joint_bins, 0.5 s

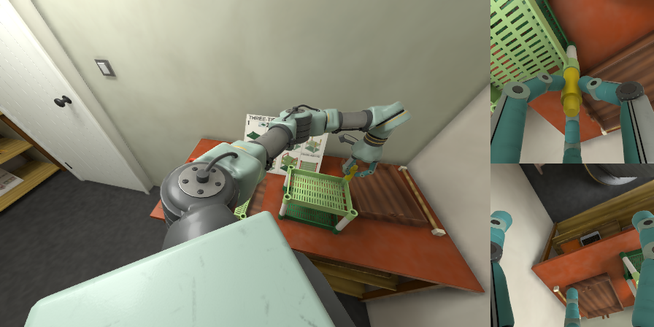R joints 92 35 -78 115 -127 126 127, 430 -141 321, 0 0 -100, 0 100 0, 142, tips 0 -82 147, 71 41 147, -71 41 147. L joints 78 36 -71 64 -143 117 39, 614 312 211, 1 0 -100, 61 79 0, 19, tips 0 16 144, 16 -9 145, -15 -8 145. Torso joints 441. Base. Head 67 46. Camera 55 74 699, 27 65 -71, 92 -38 0

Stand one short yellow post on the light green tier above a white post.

128 129 129 131 128 129 130 255 128 128 128 128 128 128 128 128 128 151 133 120 137 132 150 122 70 128 137 129 136 124 129 122 124 129 128 128 128 128 128 128
